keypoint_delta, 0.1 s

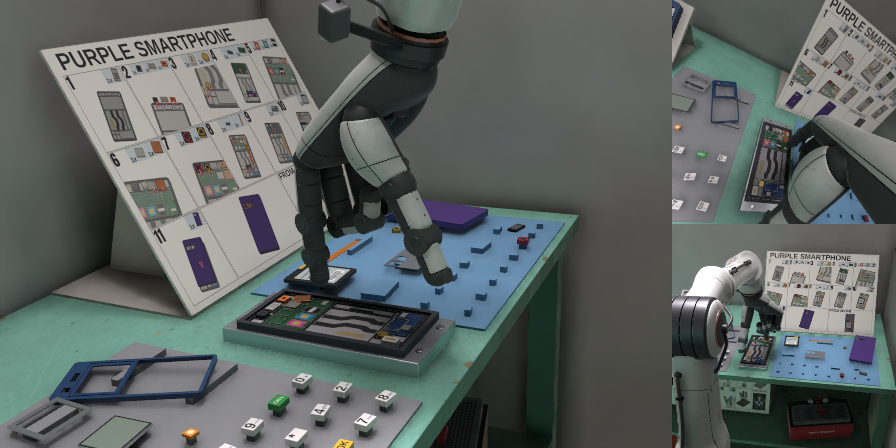R 19 260 692, 17 97 -19, -66 25 71, 94, tips 21 -12 176, 22 145 177, 9 62 106, -14 57 94, -30 55 85. Base. Camera 1098, -2 30 95, 100 5 0

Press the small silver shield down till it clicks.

R507499510513498510493500487i500500500m500500500r500500500l500501500 B500500500
